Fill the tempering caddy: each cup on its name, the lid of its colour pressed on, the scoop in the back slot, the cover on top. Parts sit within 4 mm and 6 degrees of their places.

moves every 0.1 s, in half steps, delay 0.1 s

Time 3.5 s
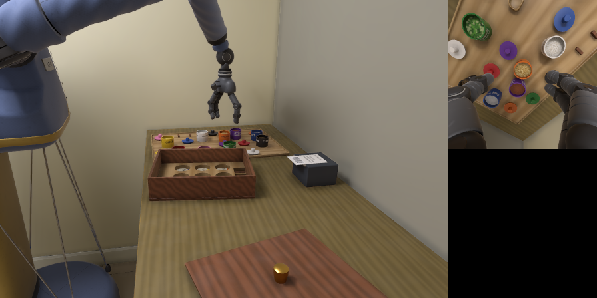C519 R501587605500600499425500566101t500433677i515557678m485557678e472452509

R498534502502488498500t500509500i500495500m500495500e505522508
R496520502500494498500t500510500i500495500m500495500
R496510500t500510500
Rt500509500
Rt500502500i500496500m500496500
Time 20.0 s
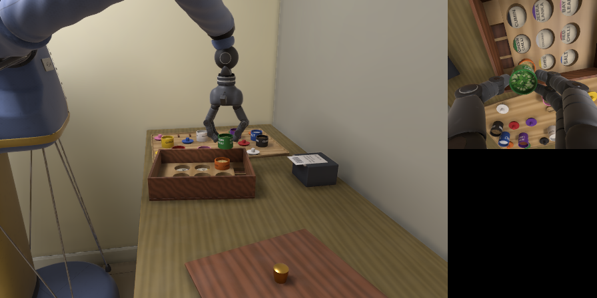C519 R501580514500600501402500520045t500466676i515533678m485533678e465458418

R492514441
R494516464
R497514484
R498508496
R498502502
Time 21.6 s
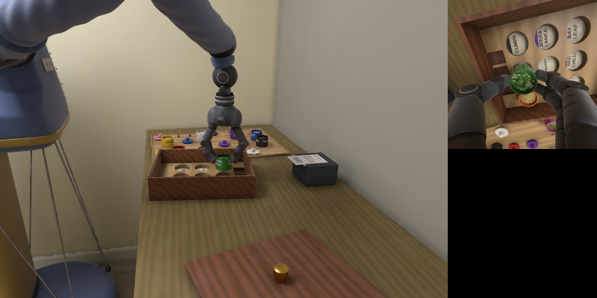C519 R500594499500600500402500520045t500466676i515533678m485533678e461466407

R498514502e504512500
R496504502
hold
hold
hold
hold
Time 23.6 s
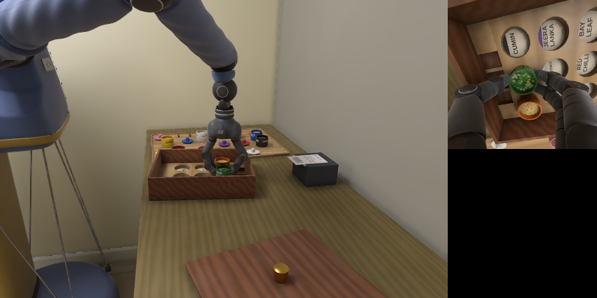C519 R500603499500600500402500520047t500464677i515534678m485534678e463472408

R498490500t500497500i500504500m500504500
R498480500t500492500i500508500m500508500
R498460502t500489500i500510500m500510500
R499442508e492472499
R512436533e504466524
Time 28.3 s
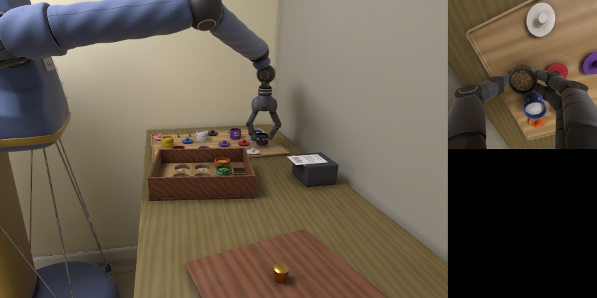C519 R543600589500600500402500521045t500466676i515533678m485533678e481479505

R498468500
R498488502
R498498502
hold
R496494500
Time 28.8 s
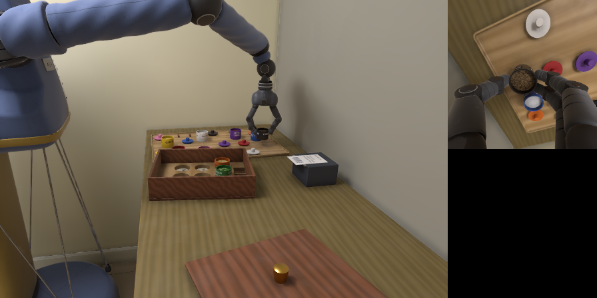C519 R543595589500600500402500521044t500466676i515533678m485533678e480475504

R496480498
R495466492
R484450469e498466464
R474442440
R467452418
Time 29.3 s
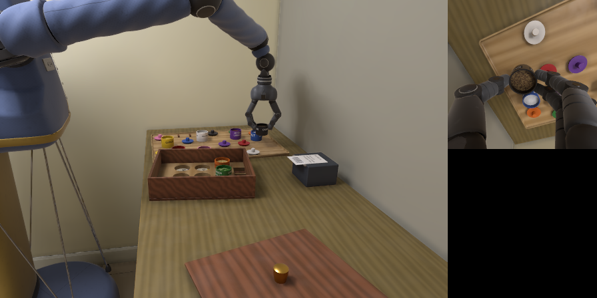C519 R542589586500600500402500521044t500466676i515533678m485533678e480470499

R462470407
R460482405
R460490405e495486399
R460492403e491488401
R458492403e489494401
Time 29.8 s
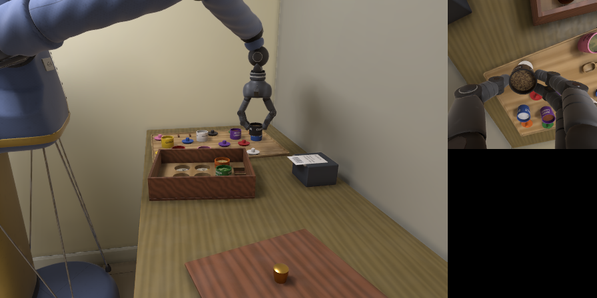C519 R531582558501600500402501521044t500466676i515533678m485533678e479461470

R458494403e485496401
R458492403e480496402
R458494403e478502404
R460494403e474500406
R460494403e470500408
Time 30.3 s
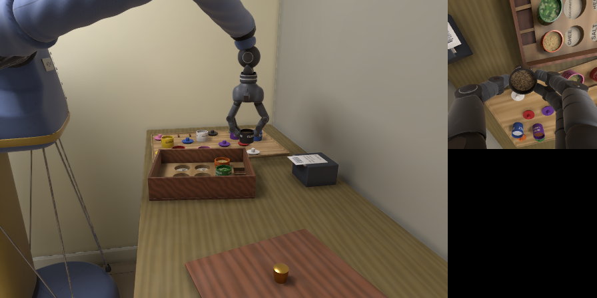C519 R520581530501600500402501521044t500466676i515533678m485533678e474459441

R460494405e466504406
R460492405e462506407
R460494403e458506407
R460494405e456510409
R460498407e454514411
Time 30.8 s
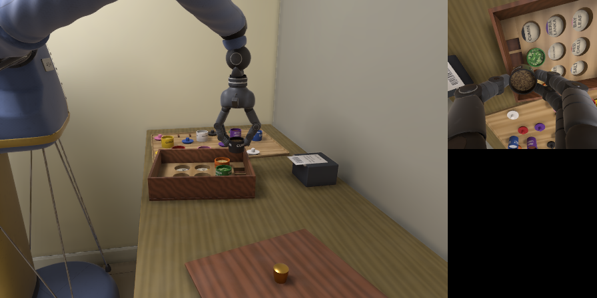C519 R509580503501600501402500521044t500466676i515533678m485533678e463459414

R464504413e457522421
R469508426e460522431
R477514446e471520450
R482518467e486518473
R491516483e495514486
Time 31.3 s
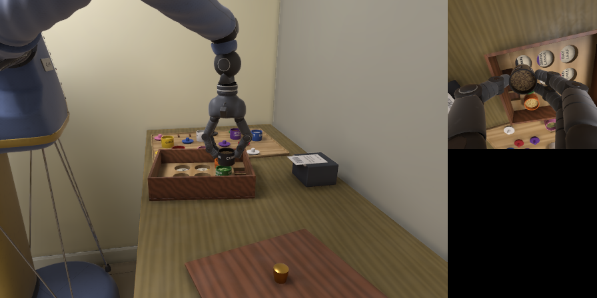C519 R501583483500600501402500521044t500466676i515533678m485532678e451464393

R496508496e499510492
Re500506498
hold
R498496502
hold
hold
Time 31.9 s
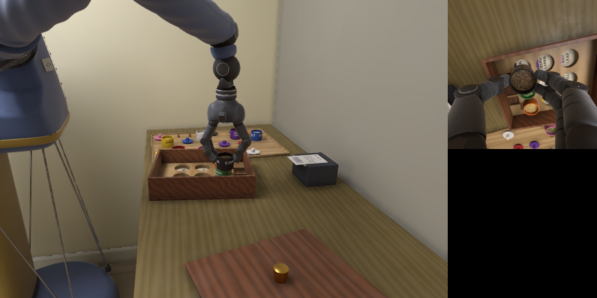C519 R501585481500600500402500521044t500466676i515533678m485532678e450465392

R498504502
R498512502
R498522502
R498532502
R496536500
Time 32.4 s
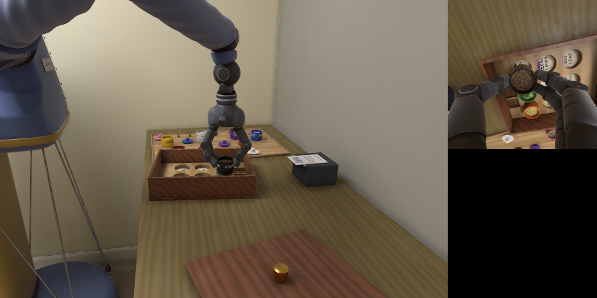C519 R501590482500600500402500521044t500466676i515533678m485532678e451467393

R498534500e506516500
R498526502e504510498
R496514502
R496504502
hold
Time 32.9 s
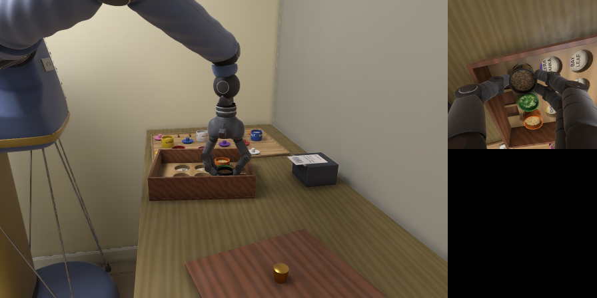C519 R501597481500600500402500521044t500466676i515533678m485533678e453470394

hold
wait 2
R500502502
R500508502
R498514500
R496516500
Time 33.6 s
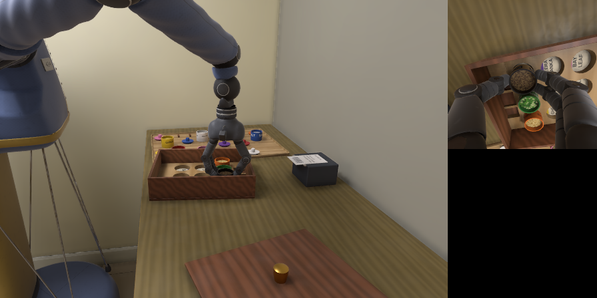C519 R501599482500600500402500521044t500466676i515533678m485532678e454471394

R496516502
R498514502
R498506502
hold
hold
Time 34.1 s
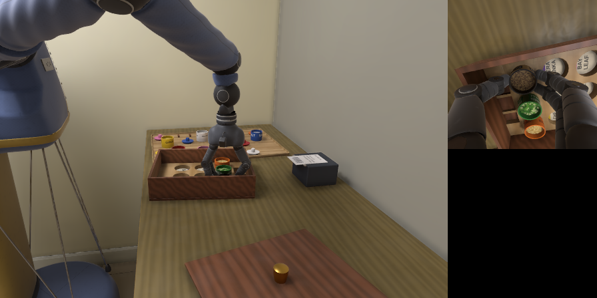C519 R501603481500600500402500521044t500466676i515533678m485532678e455473394

Rt500511497i500492498m500492498
R498496502t500504499i500497499m500497499
Rt500499500i500501500m500501500
R498494502t500498500i500502500m500502500
R498488502t500497500i500503500m500503500
R498478502t500496500i500504500m500504500
R496458504t500489500i500511500m500512500e490480493
R489438513
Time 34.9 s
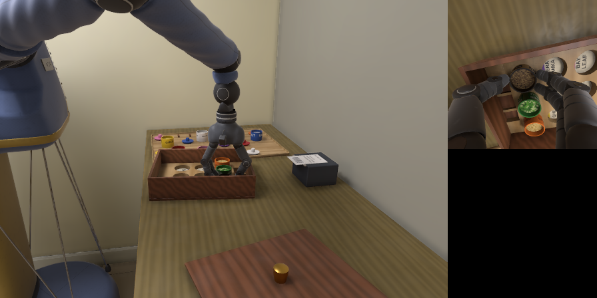C519 R501601482500600500402500521052t500462676i515536678m485536678e454473394

R473438542
R457452571m500503500
R446470589e529476550
R442482592e532478556
R442490592e536486565
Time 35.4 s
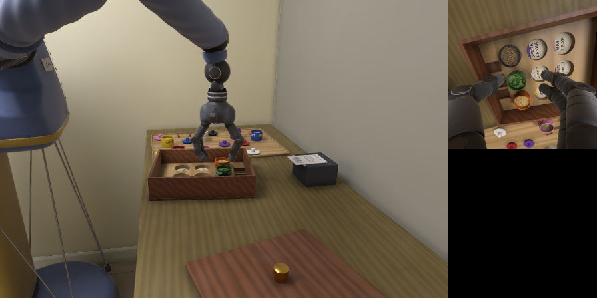C519 R495589493500600500402500521071t500452676i515546678m485546678e457464401

R442496592e536490565
R442498592502500500500e535494570
R442496592e533494574
R442496592e533494578
R440496594e532496584
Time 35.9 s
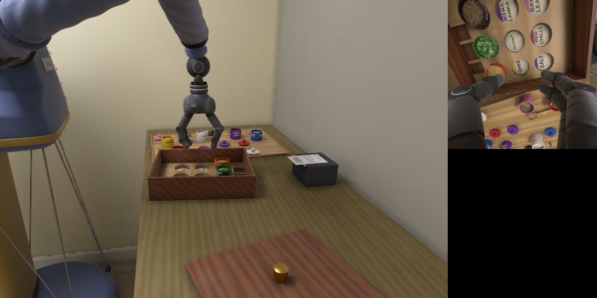C519 R478587521501600500402501521071t500452676i515546678m485546678e467460422

R442496592e528496586
R442496592e526500590
R442498592e524500592
R442498592e520500594
R442496592e516502597
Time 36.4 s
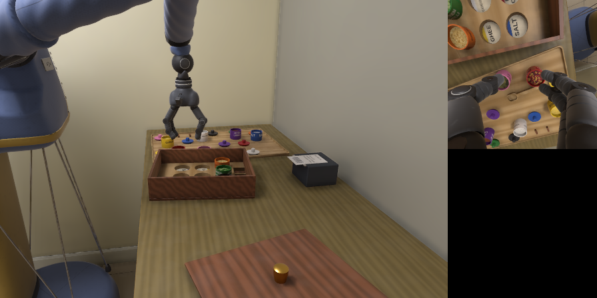C519 R462587547501600500402501521071t500452676i515546678m485546678e475457450

R442496592e512502597
R442500592e507502601
R444504590
R449510581
R453516571502498500500
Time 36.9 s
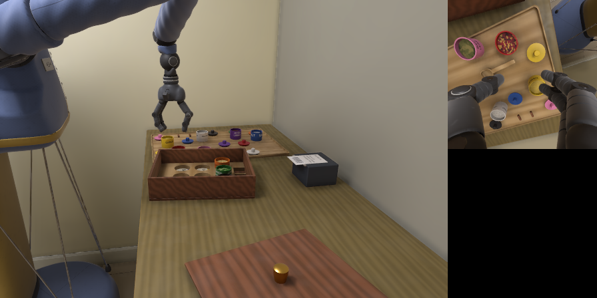C519 R446588572500600499402501521071t500452676i515546678m485546678e478457480

R466522552
R480526531
R489520513e503516516
R494512506
hold
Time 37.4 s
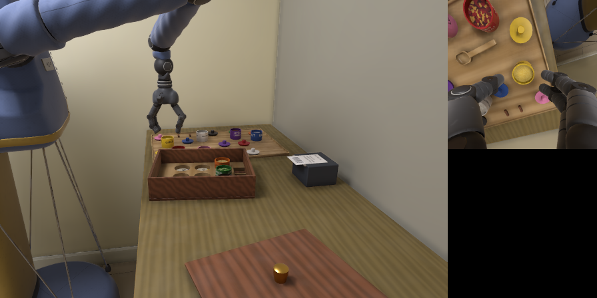C519 R439594584500600500402500520071t500452676i515546678m485546678e479462495

R498500500
hold
hold
hold
R498508500t500505500i500495500m500495500
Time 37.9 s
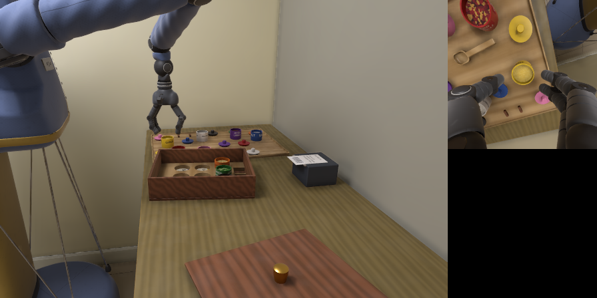C519 R439595584500600500402500520071t500452676i515546678m485546678e479463495

R498518498
R498528498t500505500m500495500
R498532500t500505500i500495500m500495500
R498528502t500505500i500495500m500495500
R498520502t500505500i500495500m500495500
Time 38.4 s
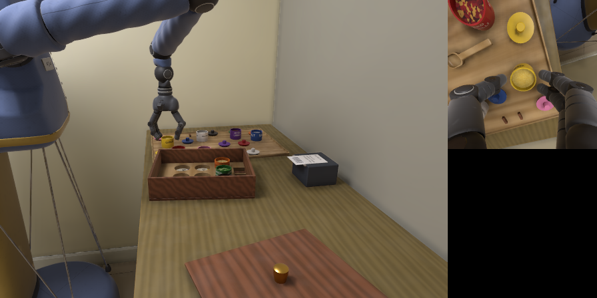C519 R439602584500600500402500520059t500459677i515540678m485540678e480467496

R498508500t500505500i500495500m500495500
Rt500505500i500495500m500495500
Rt500505500i500495500m500495500
Rt500501500i500495500m500499500
Rt500505499i500497500m500496499
Rt500510497i500494498m500492498
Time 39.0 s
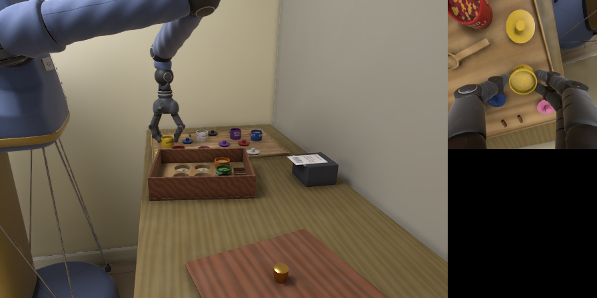C519 R439604584500600500402500520048t500464677i515534678m485535678e480470497

R498488502t500515495i500491497m500489497
R498474502t500514496e497480492
R498460502t500514497i500490498m500489498e493470491
R498456502i500489498
R496472502
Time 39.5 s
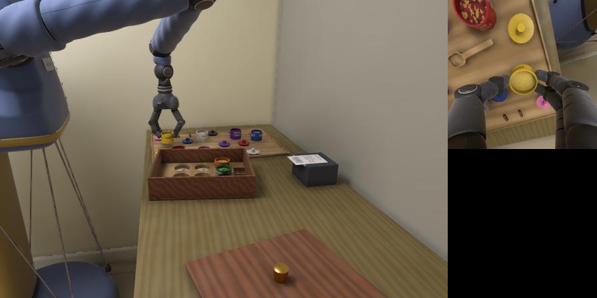C519 R439598584500600500402500520045t500466676i515533678m485534678e479465496

R498488502
hold
hold
R498484498
R503466492
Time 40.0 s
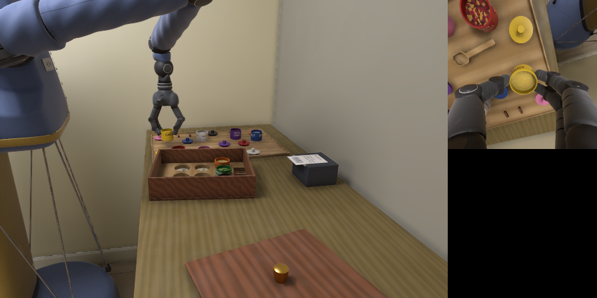C519 R439595584500600500402500520045t500466676i515533678m485534678e479463495

R516450471500494500500
R529442450500484500500
R543450433500476500500e492462405
R549468421498470500500e493472397
R554480415498468500500e491486393
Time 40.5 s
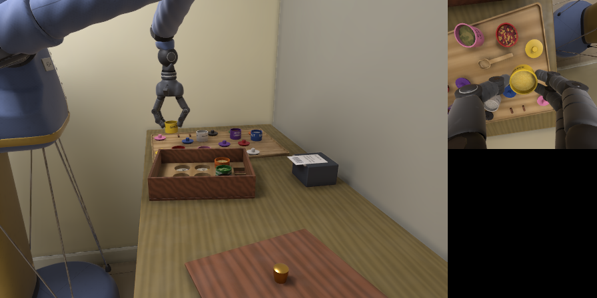C519 R447583571500600501400500506045t500466676i515533678m485534678e477454479

R554488415498468500500e489492397
R554490415498468500500e487496399
R554492415498468500500e485500399
R554494413500468500500e479502398
R552494413500468500500
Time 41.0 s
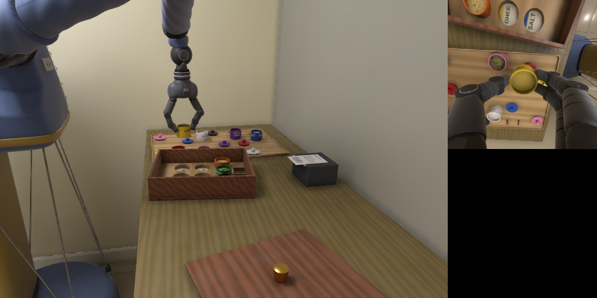C519 R463580546500600501403500475045t500466676i515533678m485534678e473452450

R552494415498468498500
R552496417498468498500
R547502423498472500500e475510426
R543508433498476500500e478510438
R531514452498482498500e487514457
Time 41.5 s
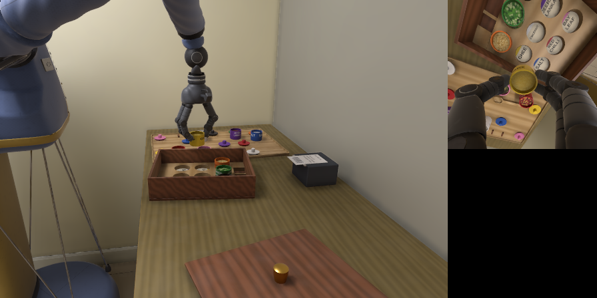C519 R477581523499600501414500448045t500466676i515533678m485534678e466453425

R518518469498488498500
R507514486
R500508496
hold
hold
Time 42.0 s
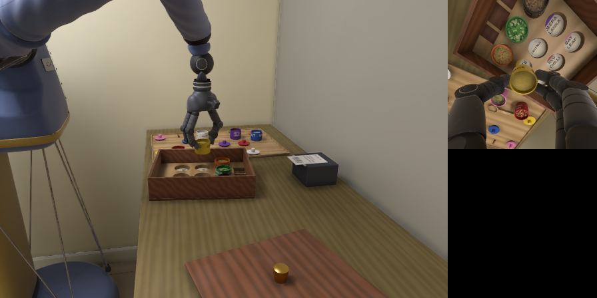C519 R481585517500600500419500442045t500466676i515533678m485534678e464456419

hold
hold
R498498502
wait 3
R498502502
R498512502
R496524500
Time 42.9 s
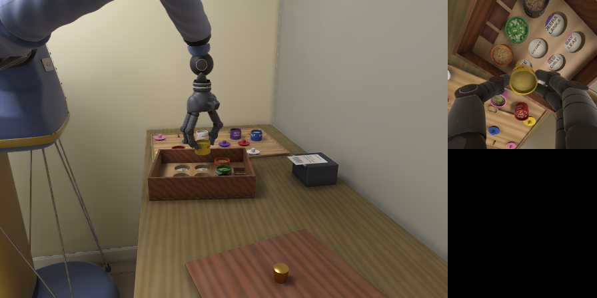C519 R481586517500600500418500442045t500466676i515533678m485534678e464457419

R496532500
R496538502
R496536502e510522505
R498526502e506514500
R498514502
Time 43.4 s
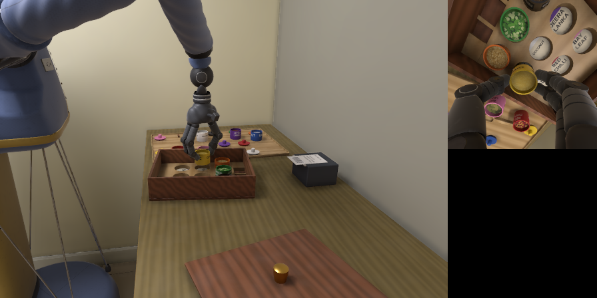C519 R481596517500600500418500442045t500466676i515533678m485534678e467462421

R496506502
hold
hold
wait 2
R498500500
R498506500
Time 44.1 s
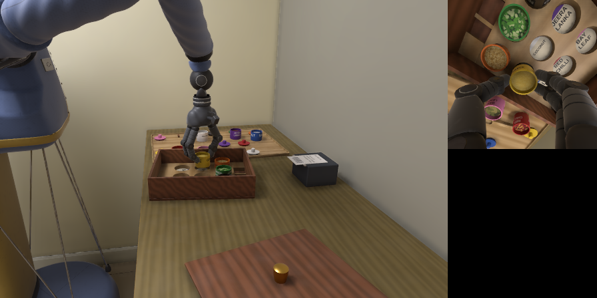C519 R481598517500600500418500442045t500466676i515533678m485534678e468463421

R498514500
R496518500
R496518502
R498514502
hold
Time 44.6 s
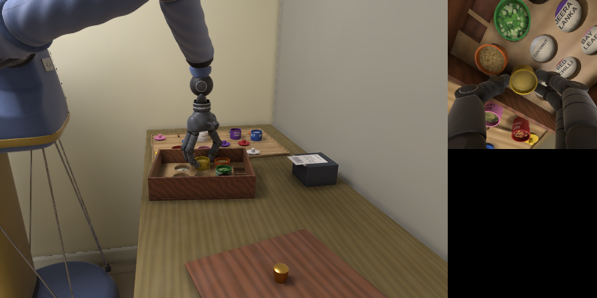C519 R481603517500600500418500442045t500466676i515533678m485534678e469466422

R498500500
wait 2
R498498502t500510498i500492498m500491498
R498496502t500503499i500497499m500497499
Rt500499500i500501500m500501500
Rt500498500i500502500m500502500
R498490502t500497500i500503500m500503500
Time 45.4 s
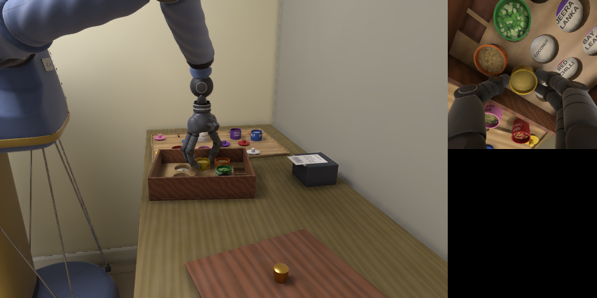C519 R481603517500600500418500442048t500464677i515534678m485535678e469467422

R498478502t500496500i500504500m500504500
R498456500t500489500i500511500m500511500e489476489
R496434504e485464489
R494422526500498500500m500507500e489458507
R495426552e500458534
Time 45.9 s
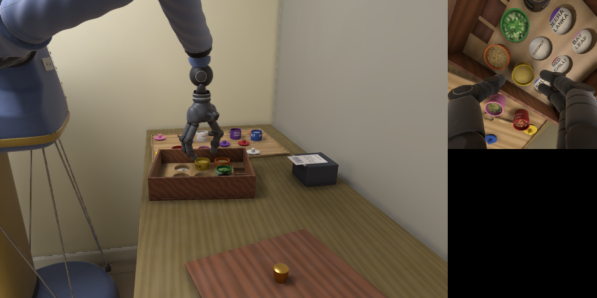C519 R481592517500600501419500442069t500454677i515545678m485545678e467461420

R495450580e516470565
R491476600e528486588
R491494610500498500500e531496600
R489502609e529502600
R489502607500498500500e528508598
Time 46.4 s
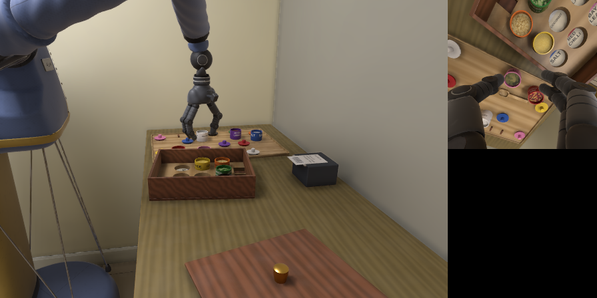C519 R479584542500600500419500441071t500452677i515546678m485546678e472453440

R489504606e522506598
R491506608502498498500e517510599
R491506608e514514597
R491506608502498500500e510516597
R489506607e505516599
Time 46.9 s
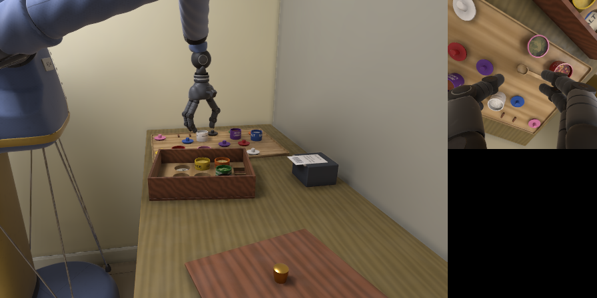C519 R477586572500600500420500440071t500452677i515546678m485546678e477454470

R491506606e502516598
R489510604502498498500
R490514596
R492518584
R494524560
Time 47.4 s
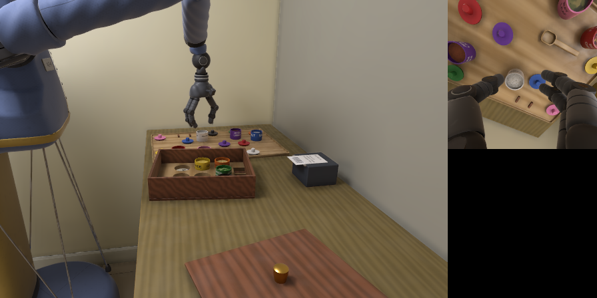C519 R476589600500600500421500439071t500452677i515546678m485546678e477459498

R495524540
R497518520
R496510506
R498502500500498500500
R498498500
